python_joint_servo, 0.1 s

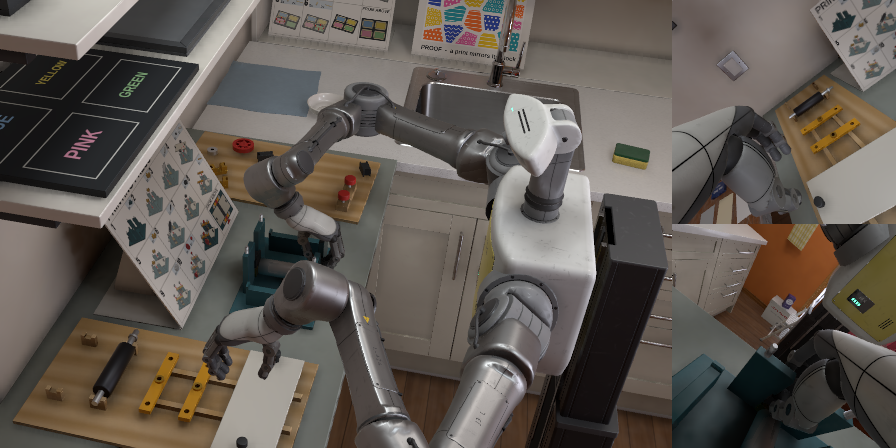R joints 78 48 -65 112 129 -102 -99, 466 -126 76, -4 0 -100, -100 -7 3, 16, tips 16 33 134, 25 65 136, 7 65 135, -11 64 131. L joints 35 90 -14 144 74 -82 65, 498 339 212, 1 0 -100, -100 0 -1, 46, tips 13 -20 134, 25 -82 136, 6 -82 135, -11 -83 131. Torso joints 728. Base. Camera 222 1268 1235, 12 -79 -60, -98 -20 6
right.servo_j([1.360, 0.834, -1.142, 1.948, 2.244, -1.781, -1.735])
right.gripper.move(0.016)
right.move_thumb(0.016, 0.033, 0.134)
right.move_index(0.025, 0.065, 0.136)
right.move_middle(0.007, 0.065, 0.135)
right.move_ring(-0.011, 0.064, 0.131)
left.servo_j([0.607, 1.578, -0.236, 2.513, 1.290, -1.439, 1.135])
left.gripper.move(0.046)
left.move_thumb(0.013, -0.020, 0.134)
left.move_index(0.025, -0.082, 0.136)
left.move_middle(0.006, -0.082, 0.135)
left.move_ring(-0.011, -0.083, 0.131)
torso.move(0.728)
base.move(0.000, 0.000, 0.000)

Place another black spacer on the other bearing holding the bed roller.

right.servo_j([1.349, 0.829, -1.146, 1.948, 2.228, -1.776, -1.739])
right.gripper.move(0.001)
right.move_thumb(0.016, 0.059, 0.124)
right.move_index(0.022, 0.050, 0.129)
right.move_middle(0.006, 0.059, 0.133)
right.move_ring(-0.011, 0.059, 0.129)
left.move_ring(-0.011, -0.082, 0.131)
